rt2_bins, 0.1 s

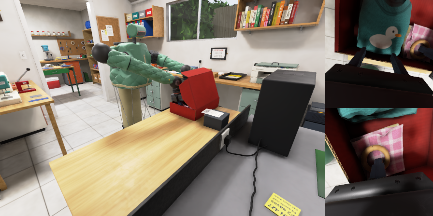R 805 -184 22, 18 14 -97, 98 -2 17, 0. L 768 -20 76, 23 0 -97, -2 -100 0, 70. Base. Camera 1409 -1026 468, -63 67 -39, 73 68 -2

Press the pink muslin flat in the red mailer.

0 128 128 128 128 128 128 249 128 128 128 128 128 128 92 128 128 128
